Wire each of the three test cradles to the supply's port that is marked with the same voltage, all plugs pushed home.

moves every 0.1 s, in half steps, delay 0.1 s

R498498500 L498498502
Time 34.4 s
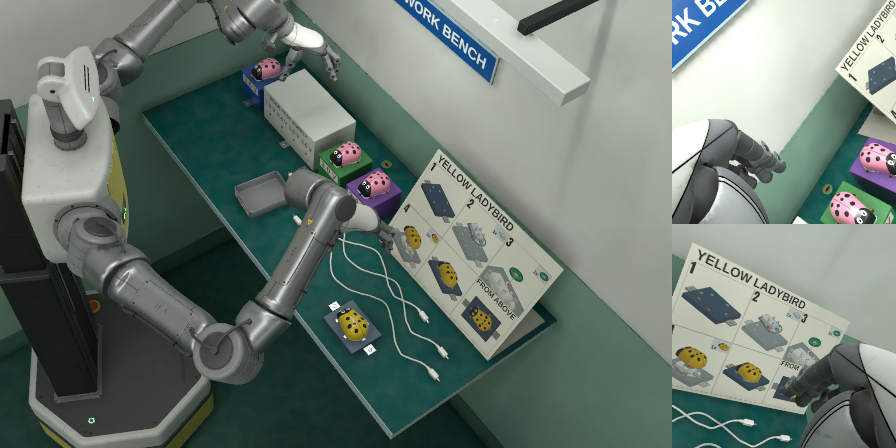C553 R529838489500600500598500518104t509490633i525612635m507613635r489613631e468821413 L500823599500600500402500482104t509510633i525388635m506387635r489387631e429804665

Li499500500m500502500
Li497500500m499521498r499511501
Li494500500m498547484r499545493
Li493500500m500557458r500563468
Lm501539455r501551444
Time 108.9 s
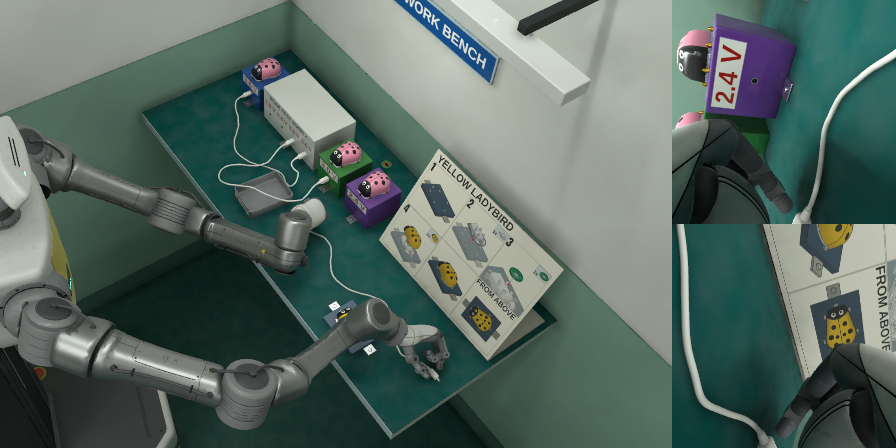C553 R578911454540577449579500561011t515532634i516570635m507547580r489543571e475848406 L498911559461576551421500439011t515469634i517430636m507453580r489456571e417891545

R497502501
hold
Ri500499500
Li500502499
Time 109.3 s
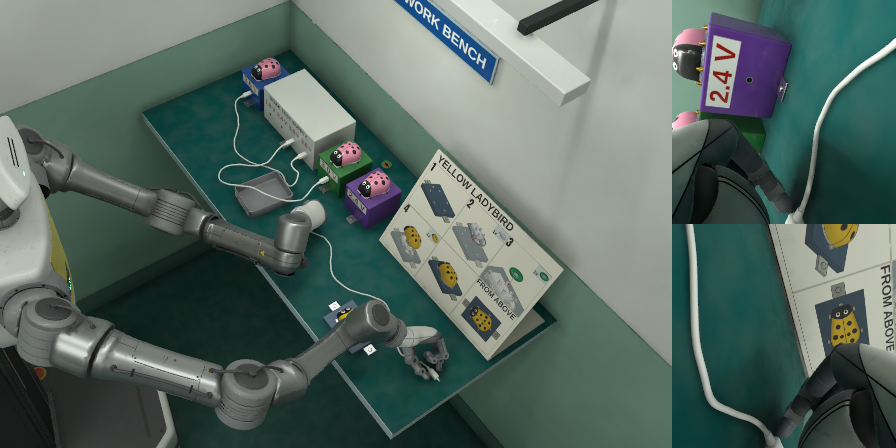C553 R578911454540576449579499561011t515531634i516570635m507547580r489543571e475848406 L498911558461576551421501439012t515469634i516429636m507453580r489456571e417891545

Ri500498500 Lt500499500i500503499
R496500500t501504500i501495500 Lt501496500i501506500
Li501504500
Ri501493500 Lt501495500i501504500
Rt500503500i501492499 Lt501496500i501506500
Rt500503500i501491499 Lt501496500
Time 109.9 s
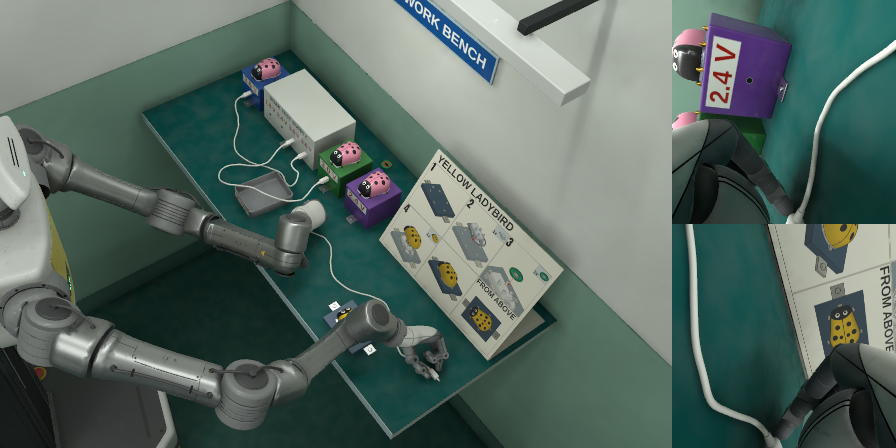C553 R578911454540576449579499561006t516535634i516568636m507547580r489543571e475848406 L498911558461576551421501439007t516466634i517432636m507453580r489456571e417891545

Rt500503500i501491499 Lt501496500i501507499
R498500499t500503500i501492499 L495502502500500500500t501496500i501509499
R498496499t500499500 L496498500t501496500
R500484500498496499500t501510497i503486495m500500499r500500499 L499482502499504502500t500494498i501508497
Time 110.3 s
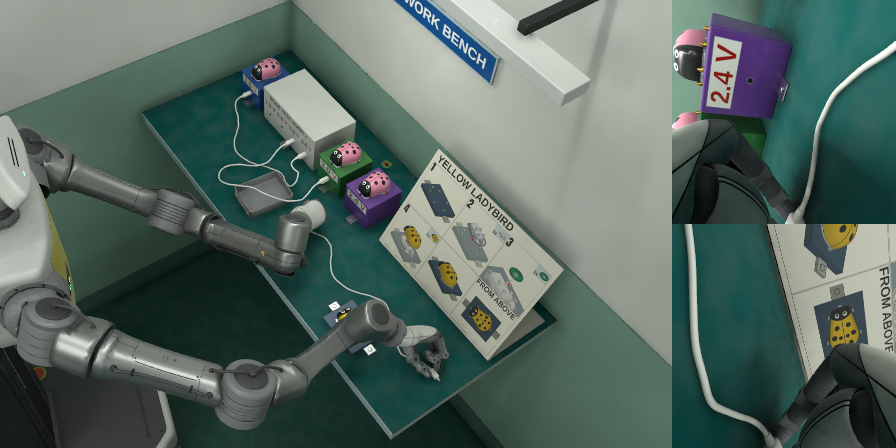C553 R578911454540576449579499562001t516537634i517563637m507547580r489543571e475848406 L498911558461576552421501439001t516462635i517437637m507453580r489456571e417891545

R501464503498492499500t502521492i504478491m500500497r500500497 L506462502496508505500t501484494i503518493m500500497r500500497
R504438506497484501500t502523491m500500496 L511436500495514507500t502479491i504520491
R503422512497476501500t501514496i501489496r500500497e506450492 L514420502493520510500t501487495i502512495m500500496r500500497
R497416527497470501500t501515495i502487495m500500497r500500497e502442490 L512414512490526513500t501488496m500500497r500500497
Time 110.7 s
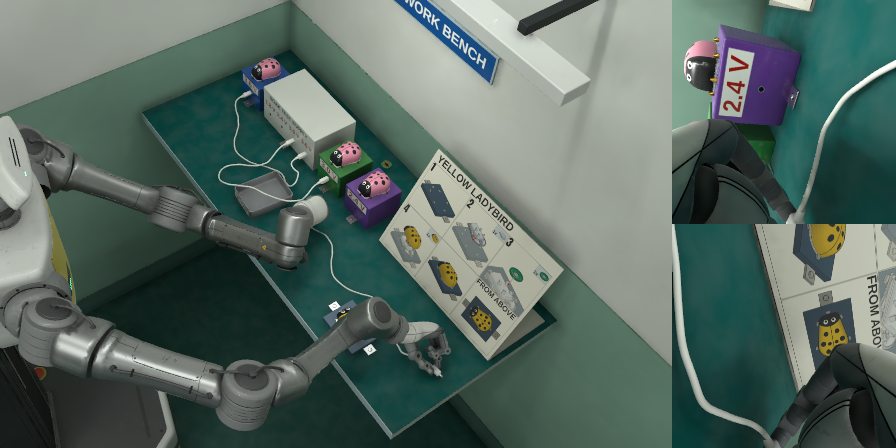C553 R580903455544576452574501568000t516538634i517560636m507547577r489543568e476841403 L500902558462576553417496445000t517461634i518439636m507453577r489456568e420886547

R487424545497466503500t502517494i503484493m500500497r500500497e504448500 L509420525490532513500t501485495i502516494m500500497r500500497
R475440568495464502500t502520493i503481492m500500497r500500497e504456511 L499438539490534513500t502482494i503519493m500500497r500500497
R463458582495464502500t503523491i504478490m500500497r500501497 L491456551490534513500t502479492i504521491m500500497r500499497
R452474592496466500500t503521492i504480492m500500497r500501497 L482472558493534512500t502477491i504524490m500500497r500499497
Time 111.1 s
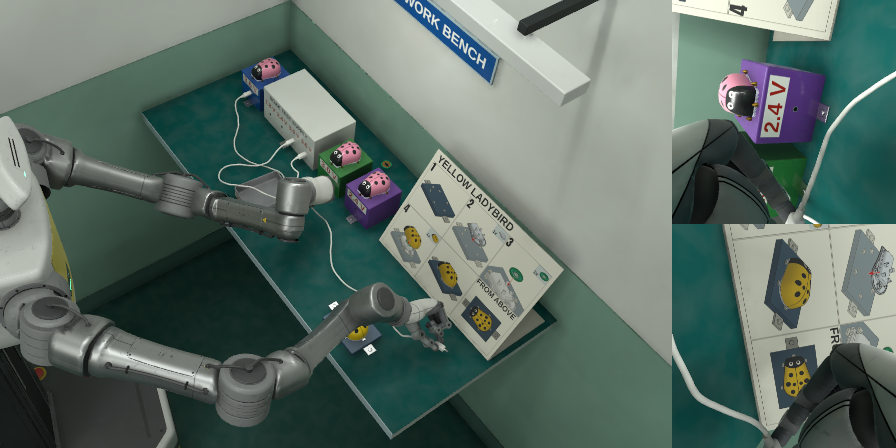C553 R578890464553575460558503582000t516538634i517560636m507547574r489543565e476833402 L502889563466576555408486463000t517461634i517438636m507453574r489456565e422882553

R448482595497468501500t503523492i504478491m500500497r500501497 L478480562493534510500t503474490i505526488m500500497r500499497
R445488598497468501500t503524490i502475488m500500497r500501498 L473488562493534510500t503473489i502527487m500500497
R442490595497470503500t503521492i500477489m500501497 L471492564493534510500t504473489m500499497r500499498
R440496594495470502500t502513496i501484494r500501499e507488540 L469494563494534508500t503473488e466510564
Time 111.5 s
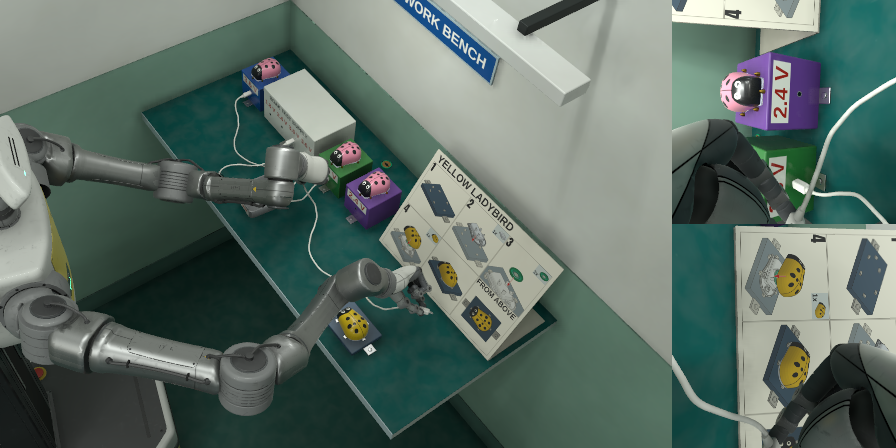C553 R567886486562574473534506594000t517539634i518561636m507547569r489545561e477829407 L498885577475577559403476491000t517460634i517439636m507453569r489455561e416884568

R442494595496468500500i502486495m500501499r500502499e508486547 L468496565496536509500t503473488r500499499
R441496597497468501500t502512496i502487495 L468496565497536507500t503473488
R442494595497468501500t502514496i502486495 L468496565497536507500t503473488
R443494593496468500500t502512496i502487495 L469494563499536506500t503474489
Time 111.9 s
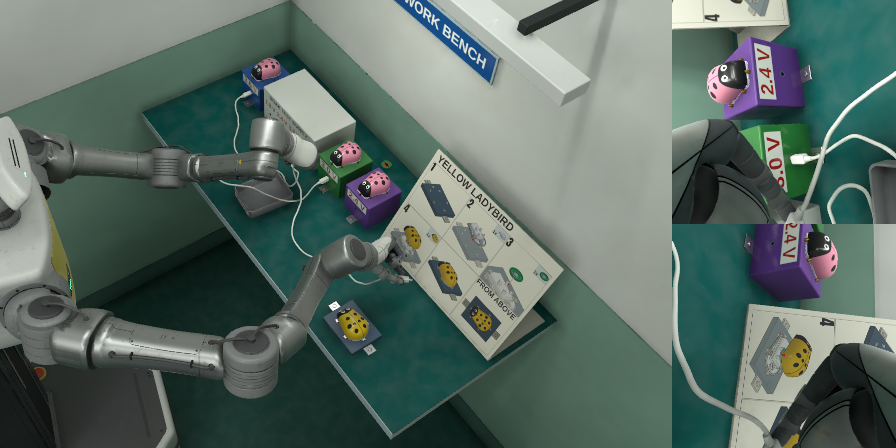C553 R556886507566574485512510599000t517538634i517561636m507548568r489547560e478826415 L492884590487577563406470516000t517460634i517439636m507452568r489454560e408887581

R443496593496470500500 L466496564501536507500t503474489
R442496595495470502500 L468496565502536505500t503473488
R442494595496470500500e501478570 L468498565502534505500t503473488
R443498593496470500500t502514495i502486495 L467500562502532505500t503473488
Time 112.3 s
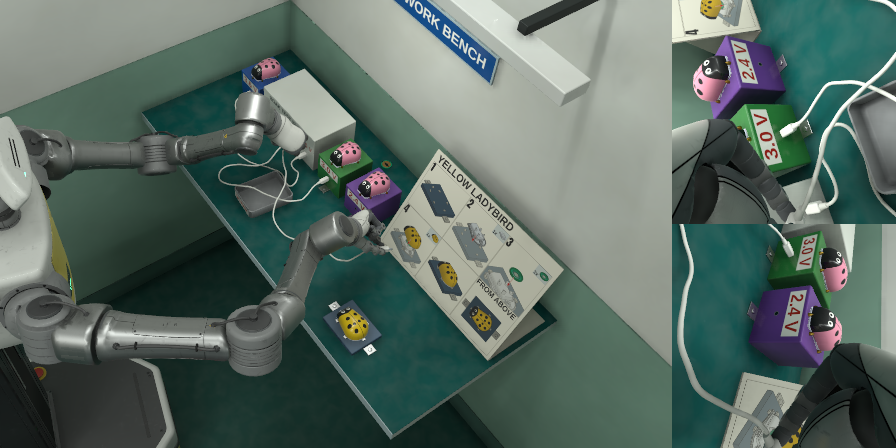C553 R544885527568574497490513599000t517538634i517561636m507549568r489547560e479823427 L487884603500576565415466540000t517460634i517439636m507452568r489454560e398887592

R442502590497472501500 L464502563502530505500t503474488
R438508589497472501500t502513496i502487496 L462510562505530504500t503474489
R440514585496470500500 L461518561507532503500t503474488
R444530576496466500500t502512496 L460536557511534505500t503473488
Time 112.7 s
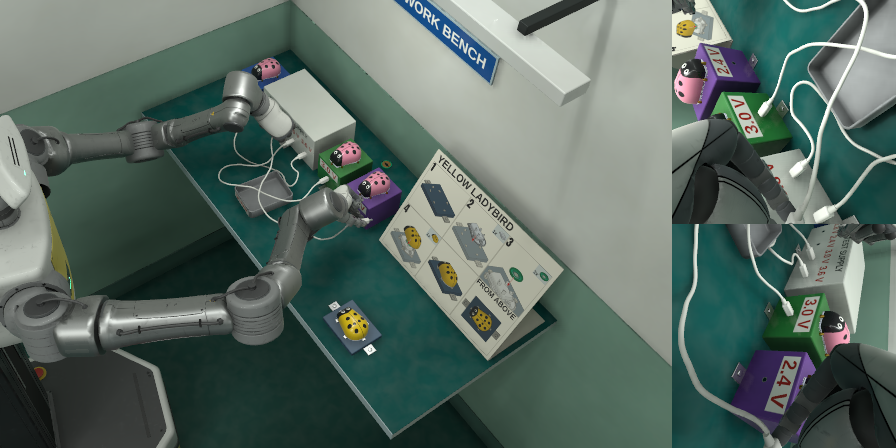C553 R534886544567574507473516595000t517538634i517561636m507549568r489547560e478821437 L481885615511574566425462555000t517460634i517439636m507452568r489454560e390887599

R454544561496464500500t503513495i503485494 L463550551512534503500t503476490i505524489
R471558538496468500500t503516494i503482493 L473564538512530503500t503474489i505527487
R487558516496472500500t503519493i503480492 L483566525512524503500t503477490i505524489
R497550503497480501500t504522492i504478491 L491554511509516504500t502485495i503516494m500499499
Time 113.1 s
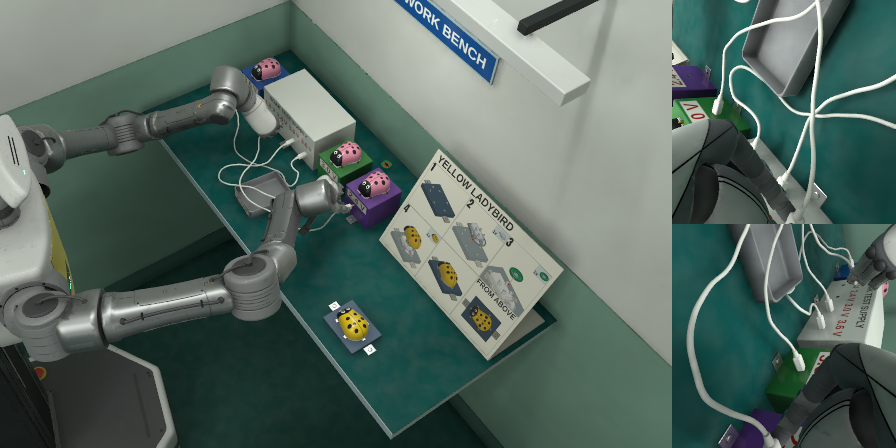C553 R525896559564574521449520584000t517538633i517561636m507548568r489547560e476825451 L474897627526569568443455568000t517460634i517439636m507452568r489454560e374890607

R499534497497488501500t503519493i503481492 L495536507506510502500t501488497i502512496
R497516497t502512496i502487495 L497518501t502488496
R497504497500498500500 Lt502487496
hold
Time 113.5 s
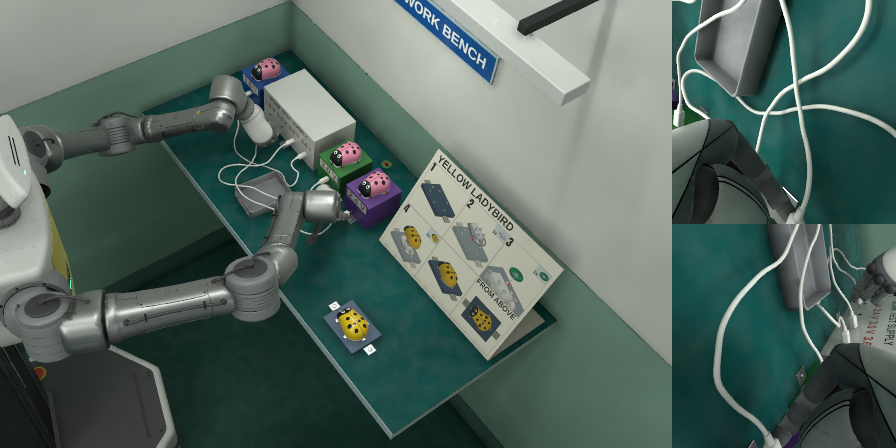C553 R525903559561575525442521579000t517538634i517561636m507549568r489547560e476829452 L474904629529567568448451570000t517461634i517438636m507451567r489454560e371892607

hold
hold
hold
L500496496
L501496494
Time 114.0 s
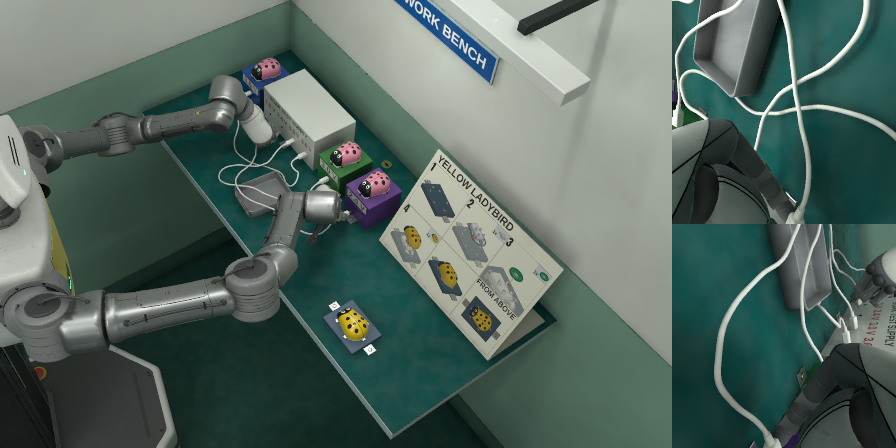C553 R525903559561575525442520579000t517538633i517561636m507549568r489547560e476829452 L474903628529567568448451570000t517461634i517438636m507451567r489454560e371892607

hold
hold
hold
R504496502501496498500 L507496503500504500500
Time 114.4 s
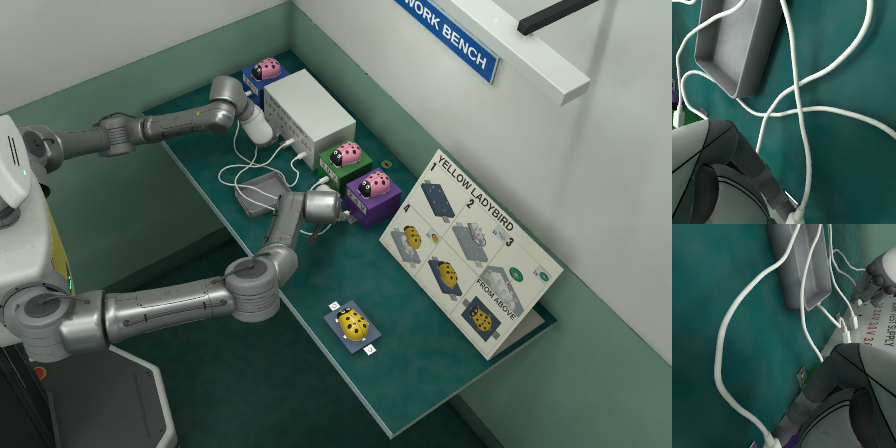C553 R525903559561575525442520579000t517538633i517561636m507549568r489547560e476829452 L474903628529567568448451570000t517461634i517438636m507451567r489454560e371892607

R511496505501494498500 L516496509500506500500
R513496506 L517496512500506500500
R511498505500498500500e493512521 L513496510
R509498504 L508496506
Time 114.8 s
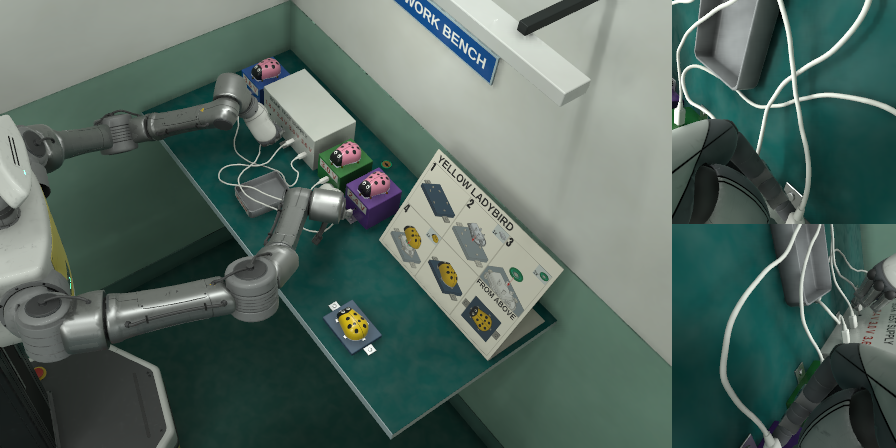C553 R528903561561575528440521577000t517538633i517561636m507549568r489547560e475832455 L477903630532567567450452572000t517461634i517438636m507451567r489454560e373890607

R506498502 L506498502
R504500500t503515495i503484494 L506500502t502485495i503516494
R504498500t503518494i503482493 L507500505t502482493i503519492
R506498501t504520492i504479491 L507500505t503480492i504521491
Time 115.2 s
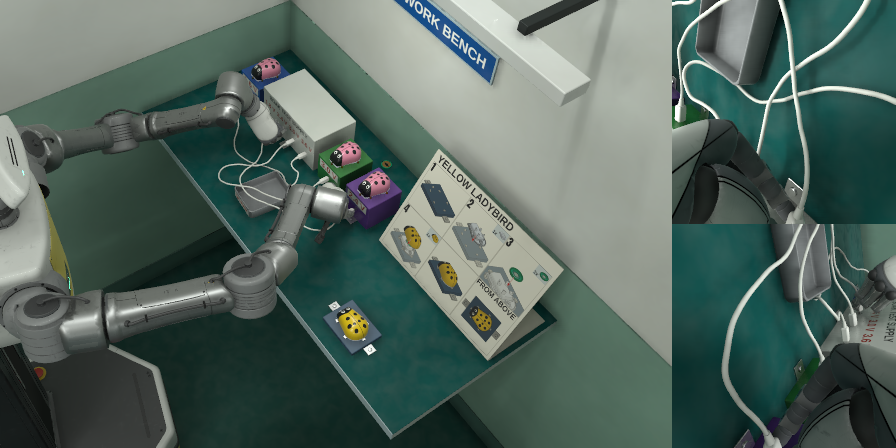C553 R528903561561575528440521577000t517539633i517561636m507549568r489547560e475832456 L478903631532567567450451572000t517461634i517438636m507451567r489454560e374889607

R507500503t504523491i504476490 L507500505t503477491i504524490
R511500505t504525490i504473488 L509500508t503475490i504526488
R513502506t504526489i502472486 L511502509t504474489i501528486
R517502507i503471486 L515502511t504474489
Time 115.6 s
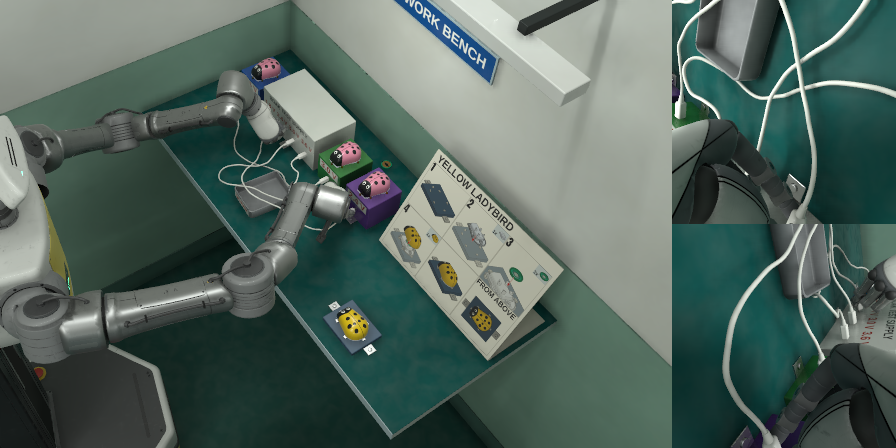C553 R529903562561575528440521577000t517540633i519561636m507549568r489547560e474833457 L479903632532567567450451572000t517460633i520438636m507451567r489454560e375889607

R518502510 L518502514t504474489
R517502507 L514502513
Rt502525490i505471486 Lt503474489
R506500501t502524490 L506500502t503474489
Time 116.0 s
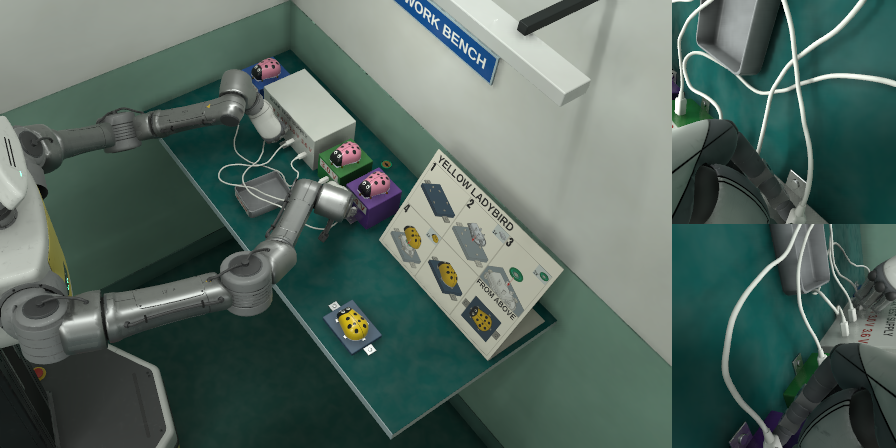C553 R530903563560575528439521577000t517540633i518561636m507548568r489547560e473836460 L480903632532567567450452572000t517460634i518439636m507451567r489454560e376888607

R501498498t502524490 L501500498t503474489
Rt502524490 Lt503474489e503504493
Rt503525490 Lt503474489
Rt503525490 L502498501t503474489
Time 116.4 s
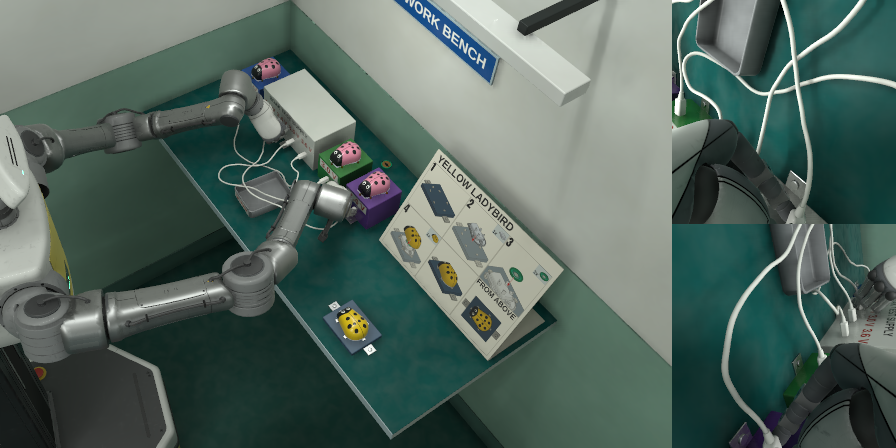C553 R530903563561575527440521577000t517540633i518561636m507548568r489547560e474834459 L480903632532567567450452572000t517460634i518439635m507451567r489454560e376888607

Rt503525490 Lt503474489
R503498499t503525490 L502498501t503474489
R499498497t503525490 L499498497t503474489
R495498496t503525490 L498496495t503474489
R493498495t503525489 Lt503474489
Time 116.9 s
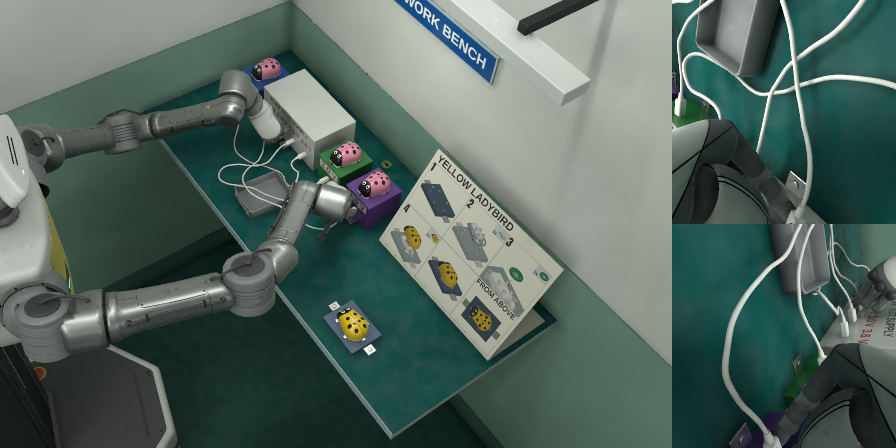C553 R530903563561574528440521577000t517539633i518561636m507548568r489547560e474834458 L480903632532567567450451572000t517461634i518439635m507451567r489454560e376889607

Rt503525489 L497496497t502477490i504524489
Rt502518493i504478491 Lt502480492i503521491
Rt502520492i504476489 Lt502482493i503519492
Rt502523491i505474488 Lt501488496i502512495
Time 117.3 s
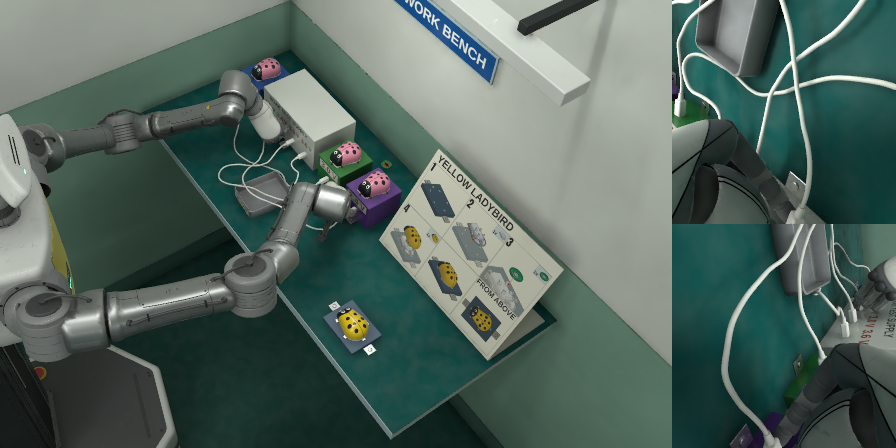C553 R530903563561574528440521577000t517539633i517561636m507548568r489547560e475833457 L480903632532567567450451572000t517461634i517438635m507451567r489454560e375889607

Rt503526489i506472486 Lt501488496
Rt503526489 L497496497t501488496
Rt503526489 L495496496t501488496
R496496494t503526489 Lt500488496
Rt503526489 Lt501485495i503516494
Rt503526489 Lt501482494i503519493
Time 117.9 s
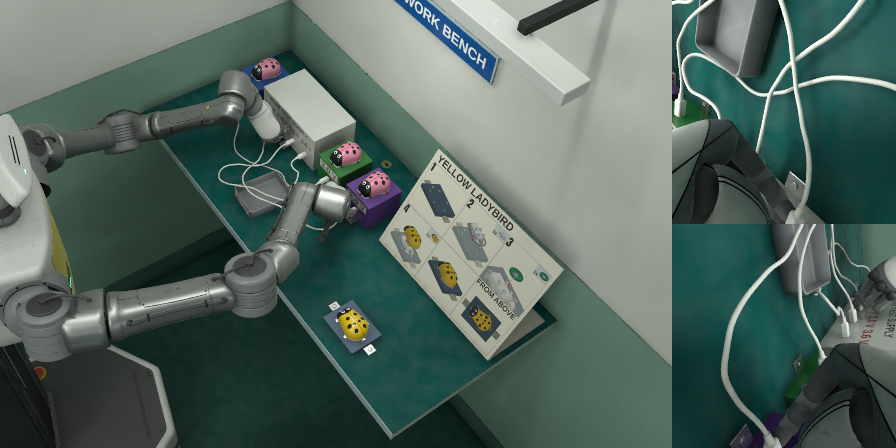C553 R530903563561574528440521577000t517539633i517561636m507548568r489547560e475833457 L479903632532567567450452572000t517461634i517438635m507451567r489454560e375889607

Rt503526489 Lt502479492i504522491
R497496497t501514496i502485495 Lt501490497i502511497
R499496497t500500499i500499500 L499496497t500501500i500499500
Rt500499500i500501500
R500498500 L499496497500502500500t500501500
Rt500499500i500500499 Lt500501500i500500499
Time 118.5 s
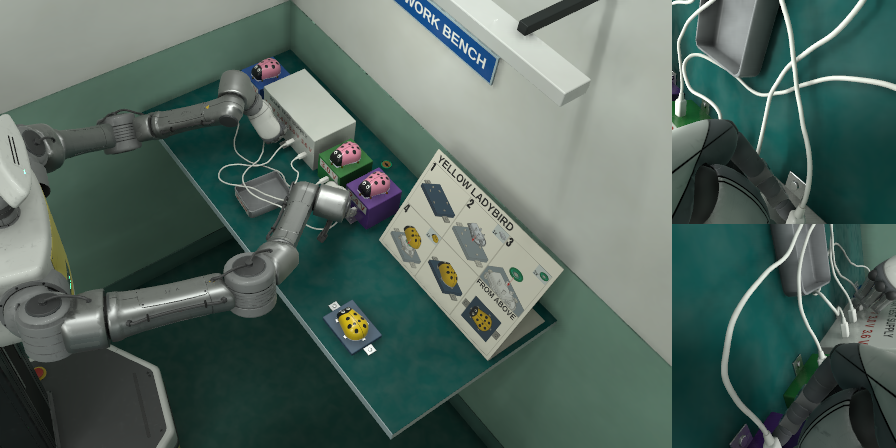C553 R530903563561574528440521577002t516537633i517563636m507548568r489547560e474833457 L479903632532567567450452572003t516462634i517436636m507451567r489454560e375889607

L500496500t500501500i500499500
R492490494500502500500t499496500i499505500m500500501 L496490494501498498500t499505500i499495500m500500501r500500501
R484476491501506498500t499493500i499509499m500501504r500498505 L492478483501494498500i499494500m500500502r500502505
R474458485499510497500i499507500m500500505r500497507 L482464475502490501500m500501506r500503507
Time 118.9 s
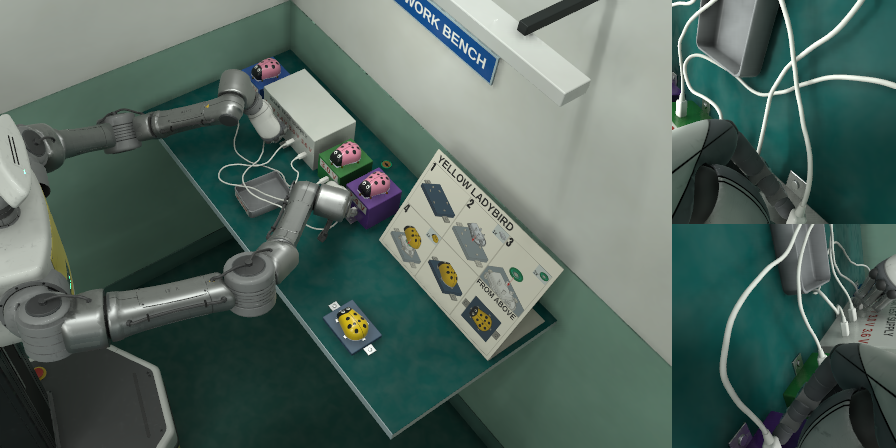C553 R529902563561575527441521578007t516534634i517565636m507549568r489547560e475831456 L479902632532567567450452572008t516466634i517433636m507451568r489454561e375889607

R466444479501516498500t500498501i500503500m500498508r500497507e503422477 L476450470502486501500t500502500i500498500m499502508r500502507
R456436470500520500500t500501500m500498506r500499506e500412470 L465440470500484500500m499501504r500501506
R450428463500522500500t500502500m500501504e501426457 L457434468500484500500i500501500m500502505
R451430462502520501500t500501500i500499500m500500502r500500503 L456436470499486502500m500501504
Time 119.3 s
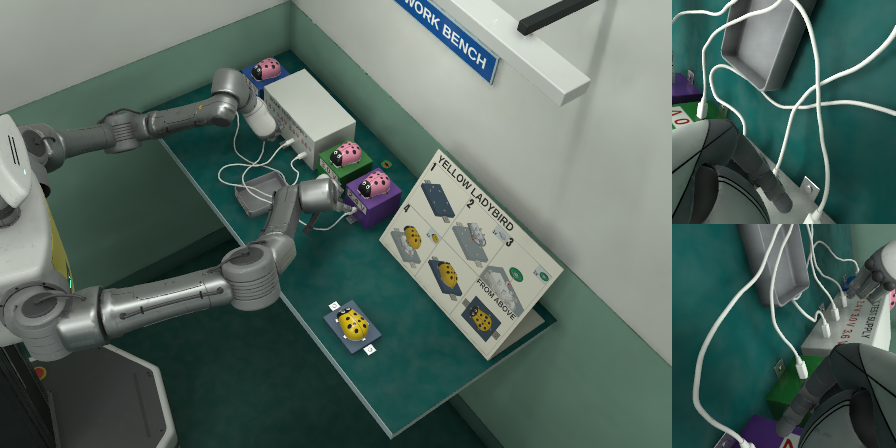C553 R522891558565574519450522584012t515531634i517571635m507547577r489544569e476814449 L473892626526566570443452567011t515468634i517429636m507453574r489457570e375888608

R456438466501514503500m500500502 L462442473499488502500r500500501
R466454472499510502500 L470456478499492502500m500500502
R476468481499508502500m500500502 L478472486499494502500m500499502
R485484489 L486484492
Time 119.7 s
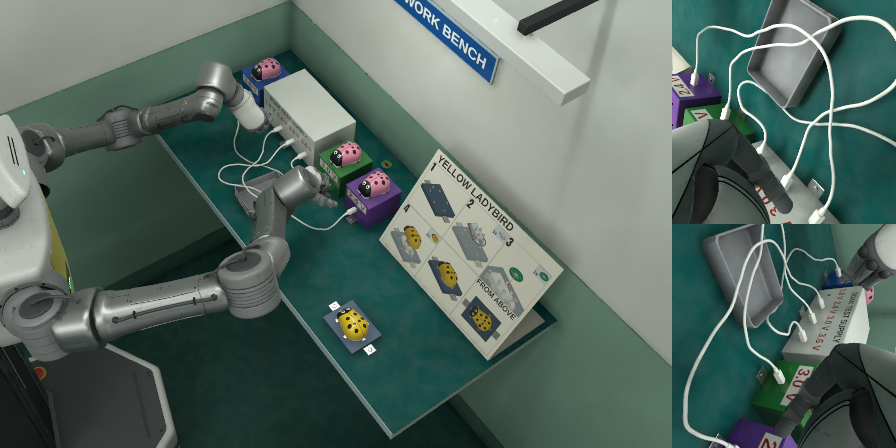C553 R515880552566574514458521588011t515531634i517570636m507547579r489544571e476809442 L466882622521566572439452563010t515468634i517430636m507454578r489457571e376887608

R494494493
hold
hold
hold
